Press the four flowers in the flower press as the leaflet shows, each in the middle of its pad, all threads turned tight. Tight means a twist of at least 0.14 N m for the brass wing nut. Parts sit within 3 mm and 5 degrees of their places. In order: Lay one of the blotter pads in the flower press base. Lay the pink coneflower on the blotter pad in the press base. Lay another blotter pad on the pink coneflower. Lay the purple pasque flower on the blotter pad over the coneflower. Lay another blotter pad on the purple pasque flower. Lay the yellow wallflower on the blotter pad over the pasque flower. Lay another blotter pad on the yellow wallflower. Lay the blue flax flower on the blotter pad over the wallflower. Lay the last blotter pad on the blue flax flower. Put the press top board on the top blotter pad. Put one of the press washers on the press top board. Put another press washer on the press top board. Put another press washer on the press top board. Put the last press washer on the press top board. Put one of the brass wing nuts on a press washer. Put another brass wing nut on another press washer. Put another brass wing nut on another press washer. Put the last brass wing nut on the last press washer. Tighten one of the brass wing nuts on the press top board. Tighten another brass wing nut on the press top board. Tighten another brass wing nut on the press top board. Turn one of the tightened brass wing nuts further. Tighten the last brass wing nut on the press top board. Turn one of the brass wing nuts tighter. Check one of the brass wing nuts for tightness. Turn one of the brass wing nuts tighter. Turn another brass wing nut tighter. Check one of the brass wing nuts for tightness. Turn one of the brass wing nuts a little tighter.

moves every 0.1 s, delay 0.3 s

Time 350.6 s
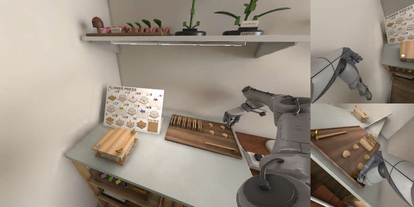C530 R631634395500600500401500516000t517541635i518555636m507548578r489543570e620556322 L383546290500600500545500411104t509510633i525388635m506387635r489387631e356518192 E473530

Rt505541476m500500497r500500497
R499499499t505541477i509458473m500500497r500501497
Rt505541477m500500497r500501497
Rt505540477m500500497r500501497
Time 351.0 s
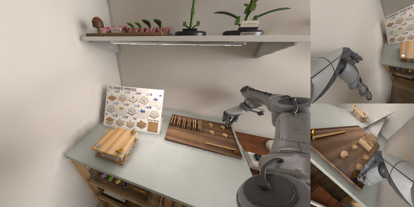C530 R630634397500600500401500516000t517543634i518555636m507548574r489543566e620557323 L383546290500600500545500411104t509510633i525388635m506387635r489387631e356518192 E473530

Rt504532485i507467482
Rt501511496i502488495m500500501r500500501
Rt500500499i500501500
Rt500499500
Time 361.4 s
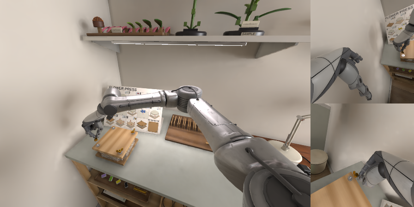C530 R424609348496600499402496480000t518544632i518557633m507549567r489546560e539558354 L383546290500600500545500411104t509510633i525388635m506387635r489387631e357518192 E473530

Rt503532483
Rt503532483
R502501499t503532483
R502504498t503532483
R501507496t503532483
R500509495t503532483e498505499
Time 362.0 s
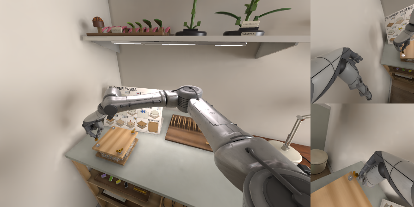C530 R425609348496600499402496480000t518544632i518557633m507549567r489546560e539558354 L383546290500600500545500411104t509510633i525388635m506387635r489387631e357518192 E473530

R501510496t503532483e498504500 Le499501503
R501509498500500501500t503532483
R502508499t503532483i507468479
R501503500t503532483
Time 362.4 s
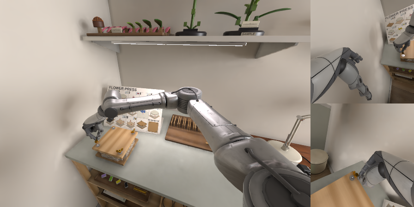C530 R424613347496600499402496480000t518544632i518557633m507549567r489546560e539560354 L383547290500600500545500411104t509510633i525388635m506387635r489387631e357518191 E473530

R502503500t503532483
R501501500t503532483
R500500500t503532483
Rt503532483
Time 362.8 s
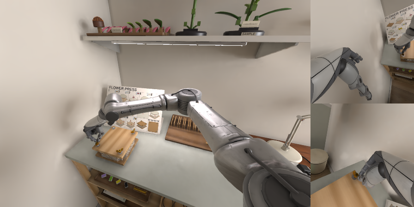C530 R424615347495600499402495480000t518544632i518557633m507549567r489546560e539561353 L383546290500600500545500411104t509510633i525388635m506387635r489387631e357518192 E473530

R500499499t503533482
R500499498t503533482
R501499498t503533482i507469480
R502499498t504533482
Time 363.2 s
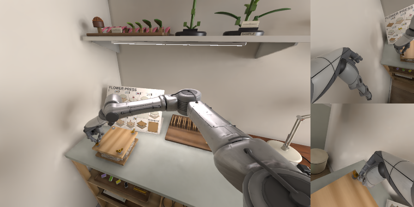C530 R424616347495600499402495480000t518543632i518556633m507549567r489546560e539562354 L383546290500600500545500411104t509510633i525388635m506387635r489387631e357518192 E473530

Rt503533482
R503500499t503533482
Rt503533482
R502500500t503532483i507468480
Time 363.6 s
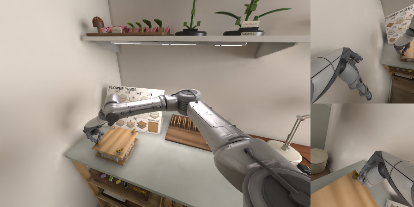C530 R424616347495600499402495480000t518544632i518556633m507549567r489546560e539562353 L383546290500600500545500411104t509510633i525388635m506387635r489387631e357518192 E473530

R501500501t503532483
Rt503532482
R500500500t503532482
R501500499t503532482
